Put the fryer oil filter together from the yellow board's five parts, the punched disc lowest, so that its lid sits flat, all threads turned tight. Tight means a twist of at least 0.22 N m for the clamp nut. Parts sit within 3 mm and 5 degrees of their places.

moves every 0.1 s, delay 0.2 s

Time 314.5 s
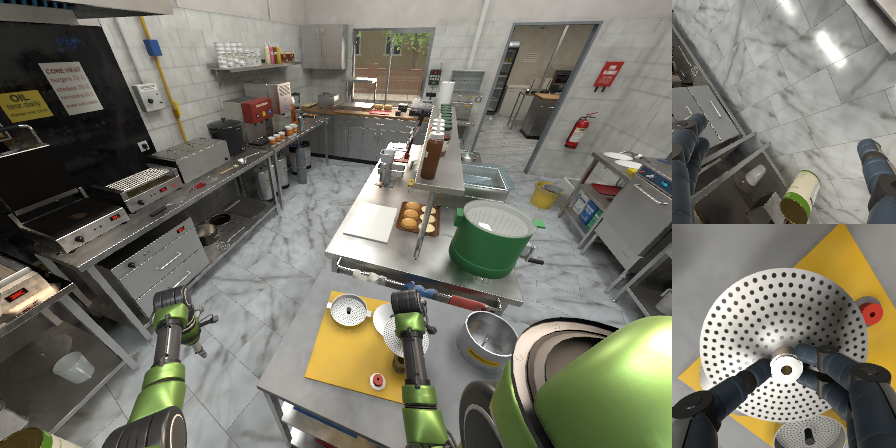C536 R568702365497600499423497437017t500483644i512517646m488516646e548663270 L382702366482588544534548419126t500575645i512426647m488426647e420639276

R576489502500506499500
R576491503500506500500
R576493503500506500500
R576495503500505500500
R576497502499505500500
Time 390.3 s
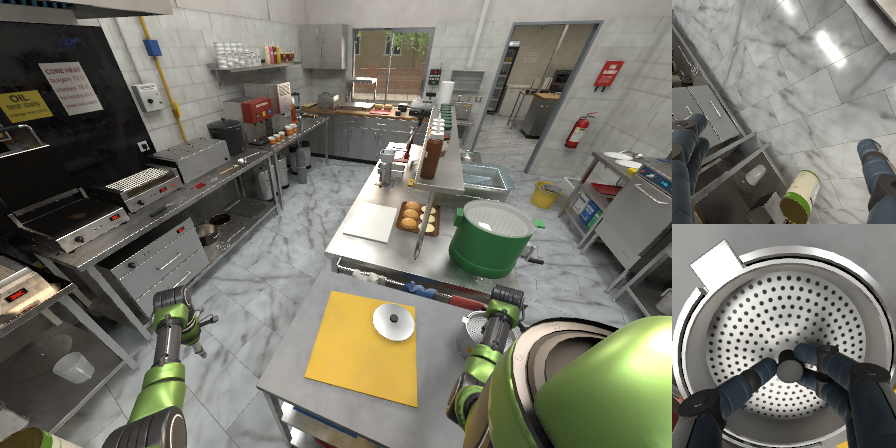C536 R641708369496600496413495451020t500483645i512520646m488519646e574652294 L382701366482588544534548419126t500575645i512426647m488426647e419639275

R488452503m500504500
R470457509t500498500
R451472514501500499500
R437487519
R431496521
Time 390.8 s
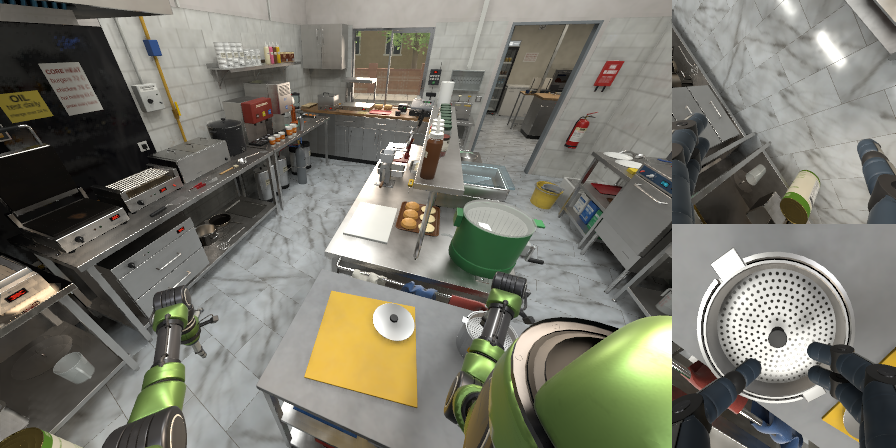C536 R634694371497600497413496451041t500471646i512529646m488528646e571653295 L382701366481588544534548419126t500575645i512426647m488426647e419639276

R430502522
R431506521501500500500
R432512521
R433516521501500499500
R434522521
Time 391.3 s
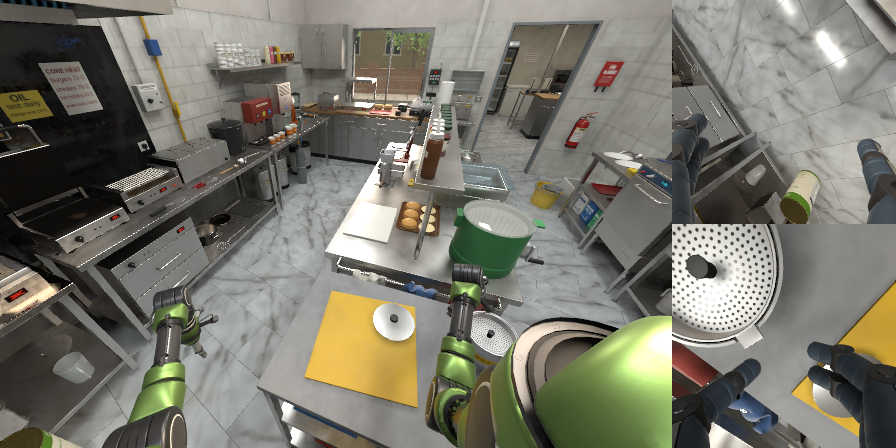C536 R607695381498600498413497451041t500471646i512529646m488528646e561656294 L382701366482588544534548419126t500575645i512426647m488426647e420639275

R435526521501499499500
R436529522
R437530521
R438530521501500500500
R441529520
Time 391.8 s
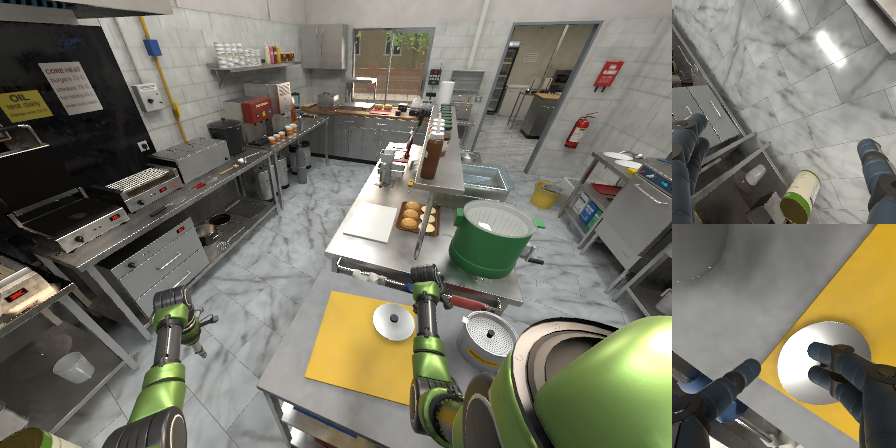C536 R581705390500600499413499450041t500471646i512529646m488528646e552656296 L382701366482588544534548419126t500575645i512426647m488426647e420639275

R451524516
R463517512501500500500
R477510506
hold
R496500500501500500500
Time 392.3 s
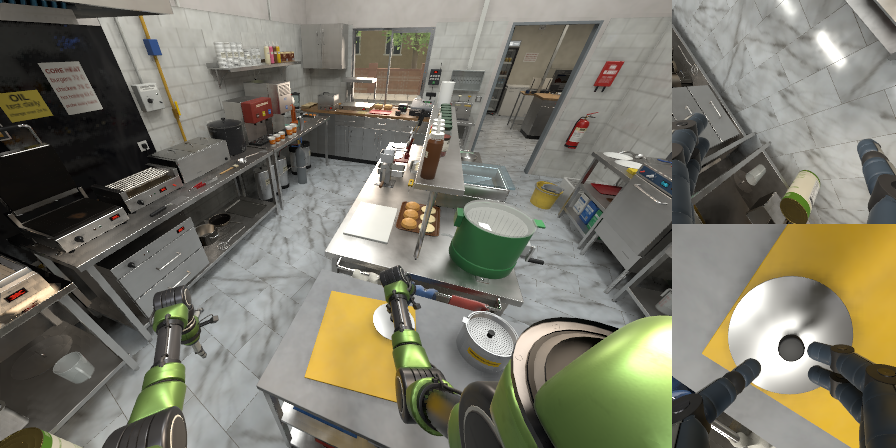C536 R563715396500600499413500450041t500471646i512529646m488528646e547653301 L382701366482588544534548419126t500575645i512426647m488426647e420639275

hold
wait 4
R501499499
hold
hold
hold
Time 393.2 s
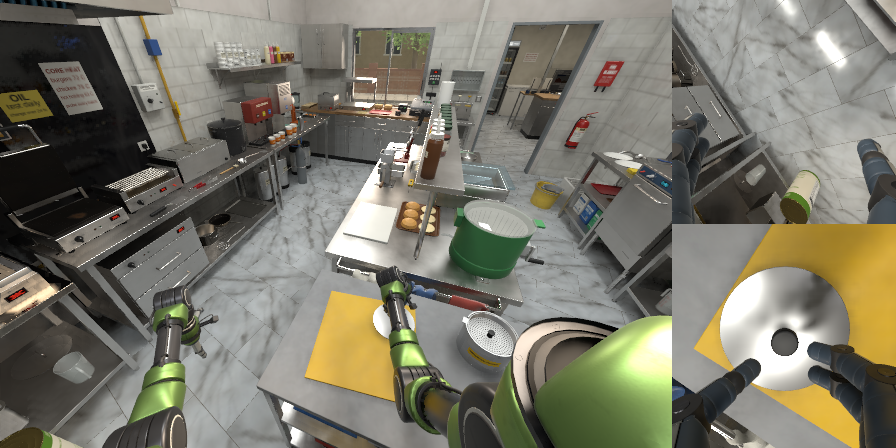C536 R562715397500600500413500450041t500471646i512529646m488528646e547653301 L382701366482588544534548419126t500575645i512426647m488426647e420639275

R500506499
R500513499
R500524498
R500531498t500504500i500496500m500497500
R500531498t500512500i500488500m500489500
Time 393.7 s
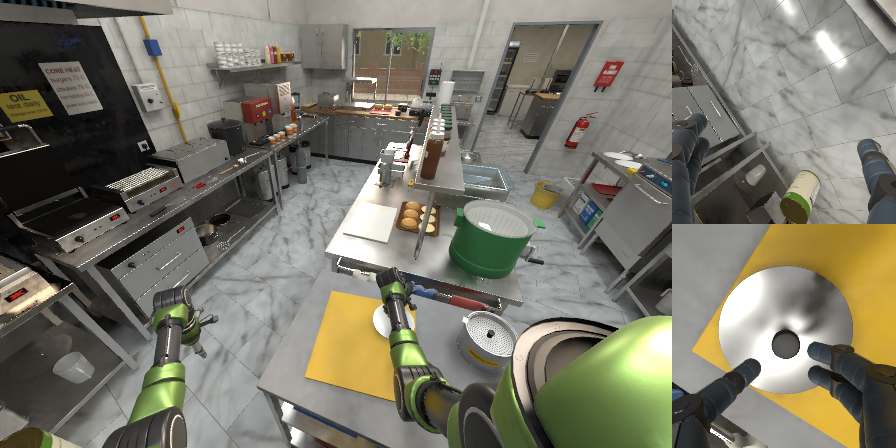C536 R562718397500600500413500450041t500471646i512529646m488528646e547653302 L382701366482588544534548419126t500575645i512426647m488426647e420639275

R500525498
R500515499t500504499i500498500m500498500
Rt500511496i500491497m500493498
Rt500520491i500483494m500485495
Rt500525488i500478492m500481493
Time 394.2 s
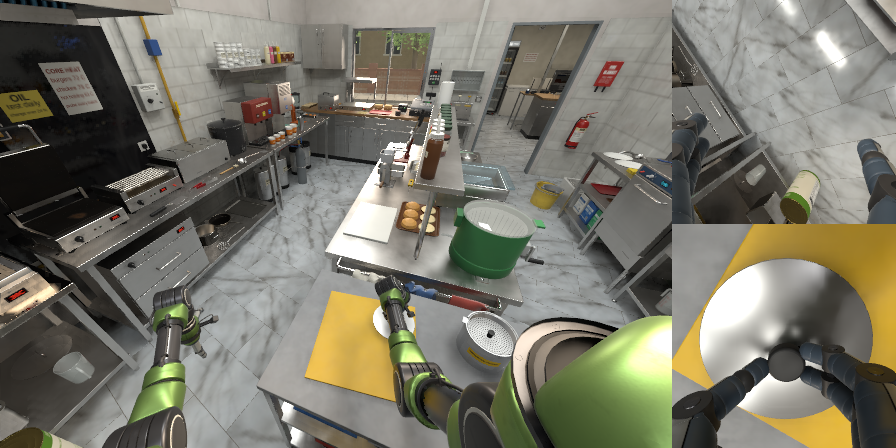C536 R562728397500600500413500450025t500479645i512522647m488521646e547652304 L382701366482588544534548419126t500575645i512426647m488426647e420639275

hold
Ri500478492m500481493
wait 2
R500491498
R500480498
R501459498t500521491i500480493m500483494
R505442498t500517493i500483494m500486495
R517436492
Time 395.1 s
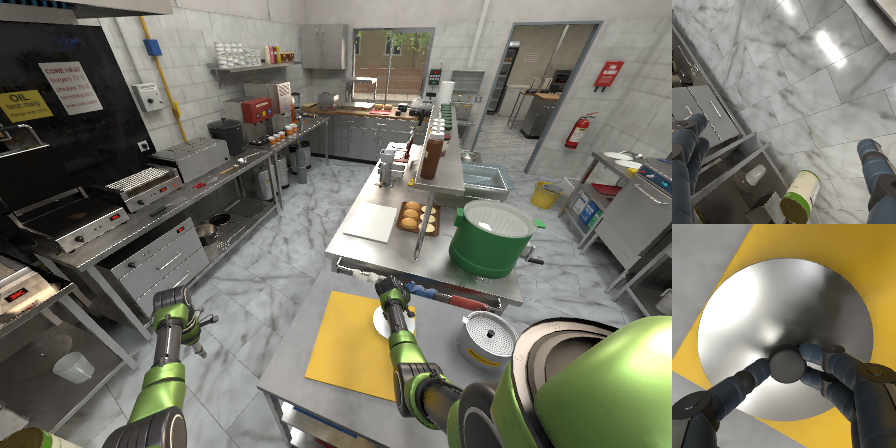C536 R562725397500600500413500450023t500481644i512521646m488520646e546653302 L382701366482588544534548419126t500575645i512426647m488426647e420639275

R531439486t500520492i500481493m500484494
R547450481t500522490i500479492m500482493
R558461478t500523490i500478492m500481493
R564470476499500501500
R567474475
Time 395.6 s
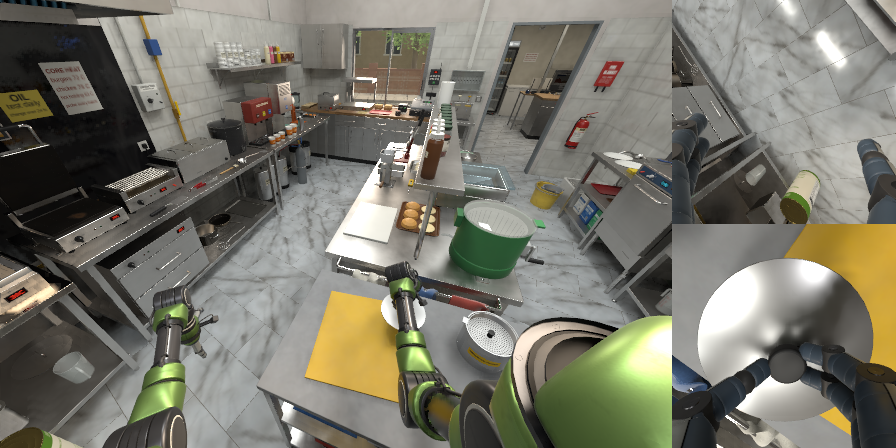C536 R572703393500600500413500450023t500481644i512522646m488520646e551655297 L382701366482588544534548419126t500575645i512426647m488426647e420639275

R568479474
R569483474499501500500
R569488473
R570493473
R570497473500500500500
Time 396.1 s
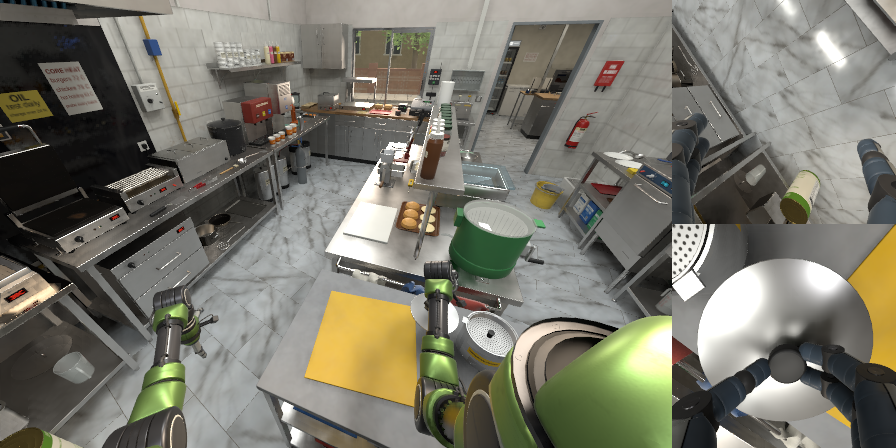C536 R599694383498600499413498451023t500481644i512521646m488520646e559656294 L382701366482588544534548419126t500575645i512426647m488426647e420639275

R570500474
R569501474500500500500
R567502475
R556501478500501500500
R542501483
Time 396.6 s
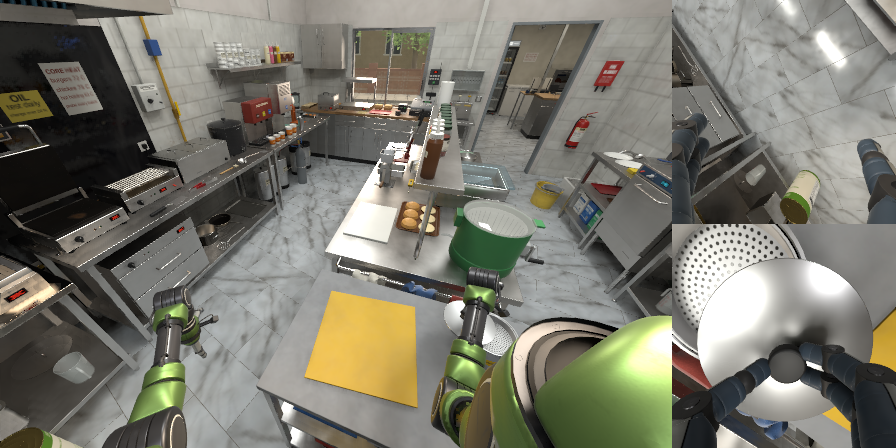C536 R627694373498600499413498451023t500481644i512521646m488520646e569654293 L382701366482588544534548419126t500575645i512426647m488426647e419639275

R524499489
R511499494
hold
hold
hold
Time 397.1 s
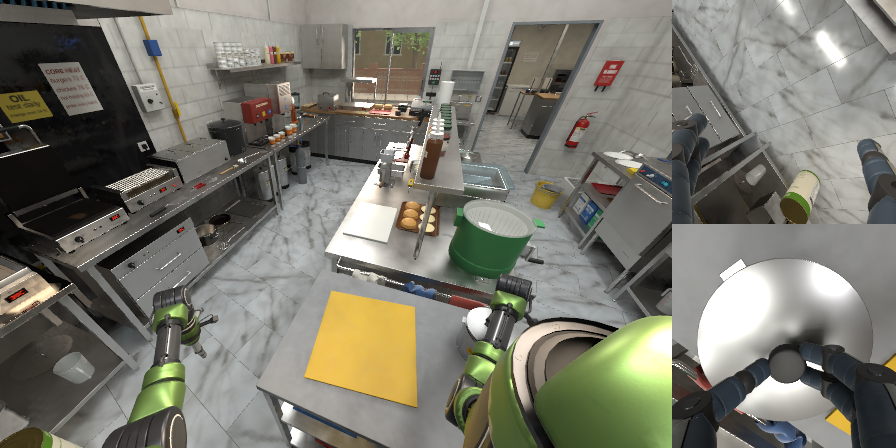C536 R640695368498600499413497452023t500481644i512521646m488520646e573653293 L382701366482588544534548419126t500575645i512426647m488426647e419639275

hold
R500500499
R500502499499500499500i500477491
R499505499
R499507499
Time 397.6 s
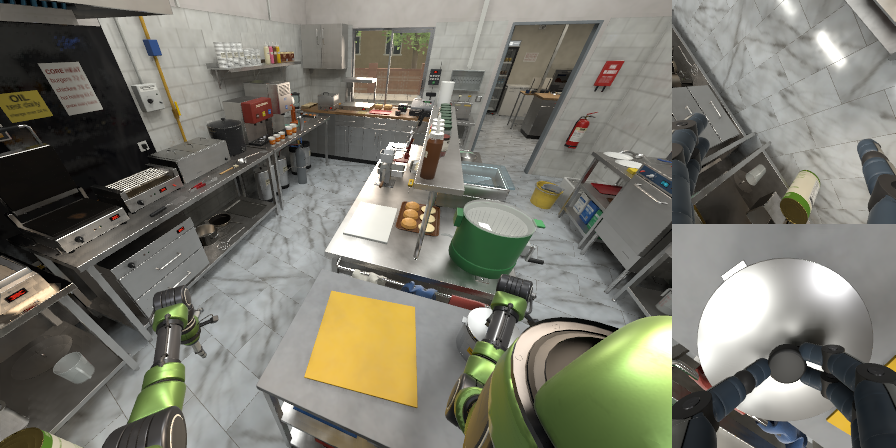C536 R641696368498600498413497452023t500481644i512521646m488520646e573653293 L382701366482588544534548419126t500575645i512426647m488426647e419639275

R499509499
R499509498
R499506498
hold
hold
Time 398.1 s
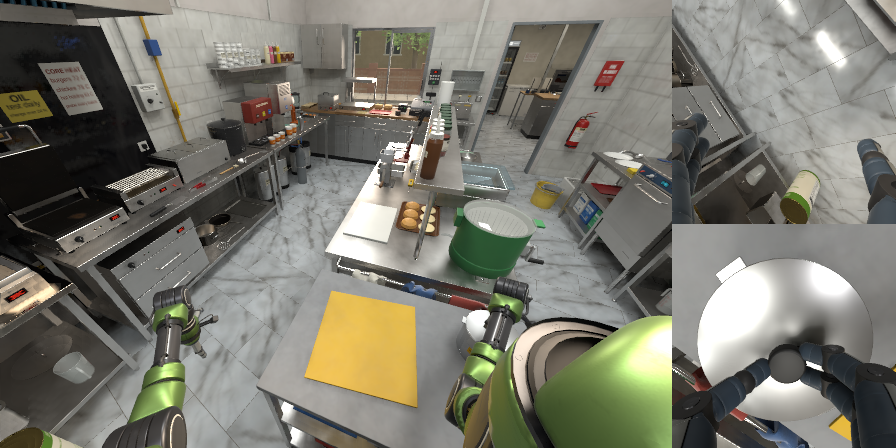C536 R641700368499600498413498452023t500481644i512521646m488520646e573653293 L382701366482588544534548419126t500575645i512426647m488426647e419639275

hold
R500500499t500512496i500488496m500490497
R500499499t500501500i500499500m500499500
Rt500499500i500501500m500501500
Rt500497500i500502500m500502500
Rt500497500i500503500m500503500
R500498498t500491500i500507500m500508500
R499491498t500490501i500509500m500511500
R499482498i500506500m500507500
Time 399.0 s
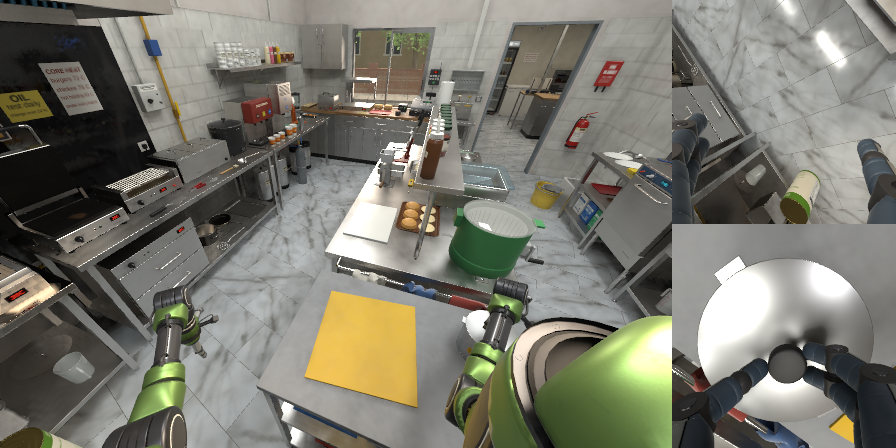C536 R641700369499600498413498452033t500475645i512526647m488525646e573653293 L382701366482588544534548419126t500575645i512426647m488426647e419639275

R498466497
R497454493t500498500
R491452480
R485459465
R479471451501500500500
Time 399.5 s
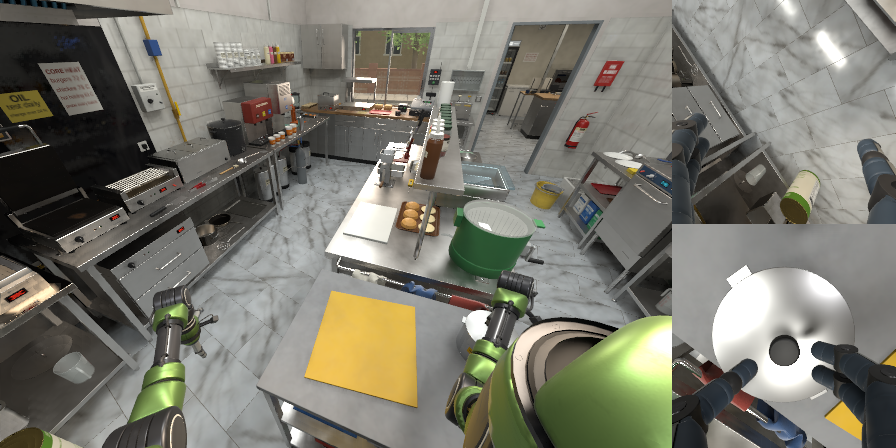C536 R640687367499600498413498452047t500467645i512532647m488532646e573653293 L382701366482588544534548419126t500575645i512426647m488426647e419639275

R475480443
R474486440501500500500
R475490442501500499500
R479493452
R484495464
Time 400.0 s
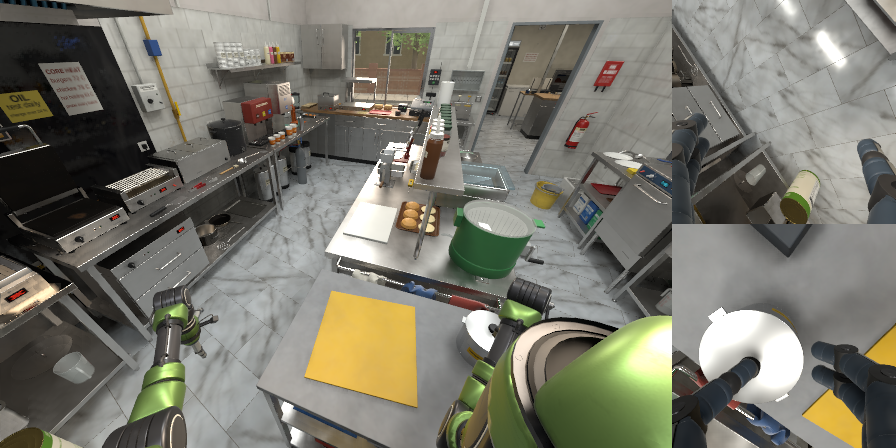C536 R631679347500600500412500452048t500467645i512532647m488532646e564660280 L382701366482588544534548419126t500575645i512426647m488426647e419639276

R490496478
hold
hold
hold
hold
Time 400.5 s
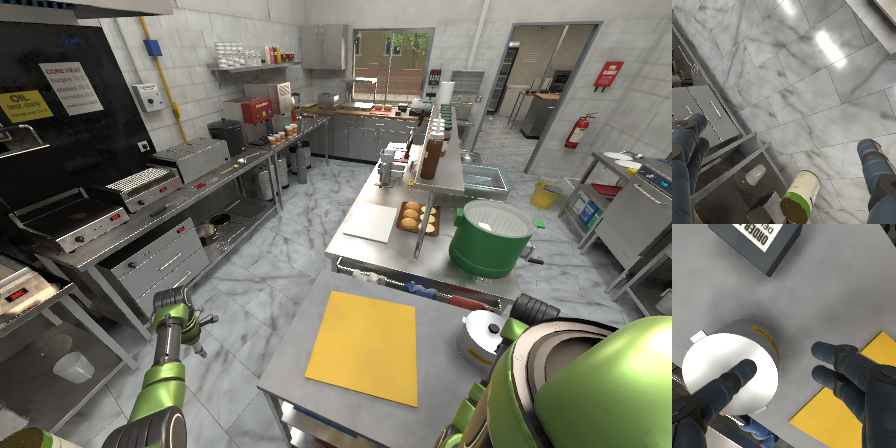C536 R627677338500600500413500452048t500467645i512532647m488532646e559662273 L382701366482588544534548419126t500575645i512426647m488426647e420639276

hold
hold
hold
hold
hold
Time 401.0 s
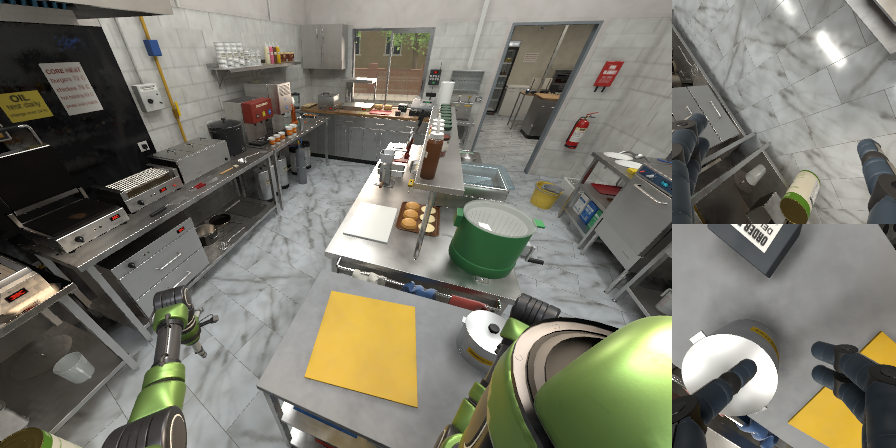C536 R627677338500600500413500452048t500467645i512532647m488532646e559662273 L382701366482588544534548419126t500575645i512426647m488426647e419639276

hold
hold
hold
hold
hold
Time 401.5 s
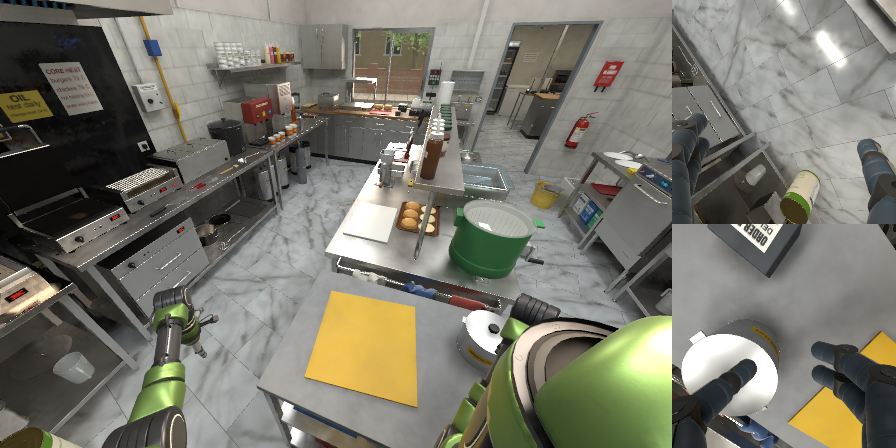C536 R627677338500600500413500452048t500467645i512532647m488532646e559662273 L382701366482588544534548419126t500575645i512426647m488426647e419639276

done
